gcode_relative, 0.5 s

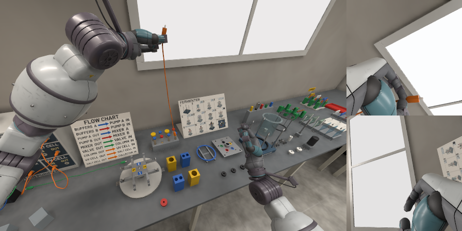R 526 -316 1193, 27 55 79, 92 -38 -6, 6, tips 24 39 133, 26 78 135, 8 54 93. L 679 -12 1492, 42 -91 0, -87 -40 29, 0, tips 24 -48 133, 28 -64 136, 9 -54 88. Base. Camera 152 -6 1536, 81 -6 -58, -7 -100 0

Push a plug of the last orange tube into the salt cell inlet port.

T1 G91 G1 X0.0 Y0.0 Z0.0 A0.0 B0.0 C0.0 S6.4
T2 G91 G1 X0.0 Y0.0 Z0.0 A0.0 B0.0 C0.0 S0.6
